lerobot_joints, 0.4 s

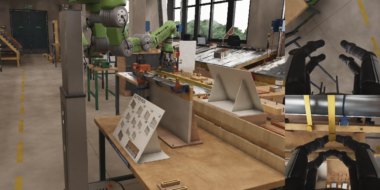R joints -28 19 67 28 108 165 41, 516 50 425, -9 1 -100, -6 100 1, 9, tips 18 -12 146, 18 13 145, -18 4 145, -18 -5 145. L joints 97 -22 82 54 117 152 -15, 32 591 352, 0 0 -100, -82 57 0, 33, tips 19 24 146, 18 -25 147, -18 -24 147, -18 24 147. Torso joints 834. Base. Camera -347 -1621 647, 38 90 -22, 92 -38 2
{"right_j1.pos": -28.0, "right_j2.pos": 18.9, "right_j3.pos": 67.3, "right_j4.pos": 27.8, "right_j5.pos": 108.2, "right_j6.pos": 165.0, "right_j7.pos": 40.8, "right_grip.pos": 7, "right_thumb_x.pos": 18.2, "right_thumb_y.pos": -12.4, "right_thumb_z.pos": 145.7, "right_index_x.pos": 18.4, "right_index_y.pos": 12.7, "right_index_z.pos": 145.5, "right_middle_x.pos": -18.4, "right_middle_y.pos": 4.4, "right_middle_z.pos": 144.8, "right_ring_x.pos": -18.4, "right_ring_y.pos": -4.7, "right_ring_z.pos": 145.0, "left_j1.pos": 97.1, "left_j2.pos": -21.7, "left_j3.pos": 81.9, "left_j4.pos": 54.0, "left_j5.pos": 116.5, "left_j6.pos": 151.7, "left_j7.pos": -15.4, "left_grip.pos": 26, "left_thumb_x.pos": 18.7, "left_thumb_y.pos": 24.3, "left_thumb_z.pos": 146.4, "left_index_x.pos": 18.4, "left_index_y.pos": -24.8, "left_index_z.pos": 146.7, "left_middle_x.pos": -18.4, "left_middle_y.pos": -24.1, "left_middle_z.pos": 146.6, "left_ring_x.pos": -18.4, "left_ring_y.pos": 24.0, "left_ring_z.pos": 146.7, "t1.pos": 834.0, "forward.pos": 0.0, "left.pos": 0.0, "turn_left.pos": 0.0}

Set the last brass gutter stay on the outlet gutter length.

{"right_j1.pos": -35.6, "right_j2.pos": 35.3, "right_j3.pos": 43.2, "right_j4.pos": 33.2, "right_j5.pos": 111.1, "right_j6.pos": 163.6, "right_j7.pos": 52.6, "right_grip.pos": 0, "right_thumb_x.pos": 18.2, "right_thumb_y.pos": 23.1, "right_thumb_z.pos": 121.7, "right_index_x.pos": 19.4, "right_index_y.pos": -35.3, "right_index_z.pos": 106.5, "right_middle_x.pos": -18.4, "right_middle_y.pos": -39.5, "right_middle_z.pos": 104.3, "right_ring_x.pos": -18.4, "right_ring_y.pos": 40.2, "right_ring_z.pos": 104.1, "left_j1.pos": 97.1, "left_j2.pos": -22.0, "left_j3.pos": 82.1, "left_j4.pos": 54.1, "left_j5.pos": 116.5, "left_j6.pos": 151.8, "left_j7.pos": -15.5, "left_grip.pos": 26, "left_thumb_x.pos": 18.9, "left_thumb_y.pos": 24.0, "left_thumb_z.pos": 146.1, "left_index_x.pos": 18.4, "left_index_y.pos": -25.6, "left_index_z.pos": 146.7, "left_middle_x.pos": -18.4, "left_middle_y.pos": -23.3, "left_middle_z.pos": 146.0, "left_ring_x.pos": -18.4, "left_ring_y.pos": 23.7, "left_ring_z.pos": 146.7, "t1.pos": 834.0, "forward.pos": 0.0, "left.pos": -0.1, "turn_left.pos": 0.0}
